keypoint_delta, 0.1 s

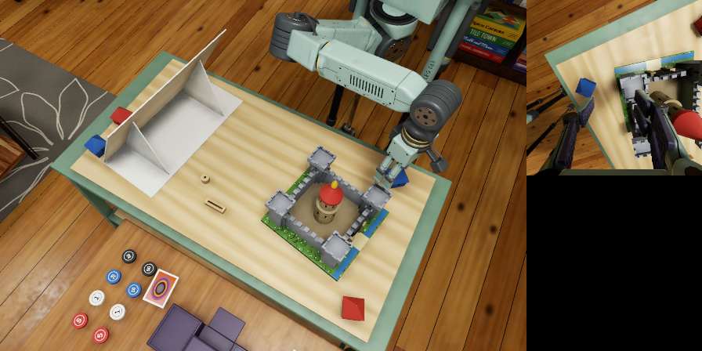R 308 800 446, 0 100 0, -80 0 -60, 64. Base. Camera 985, 0 88 48, 100 0 0

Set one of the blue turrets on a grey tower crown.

R521518523507500489493500511
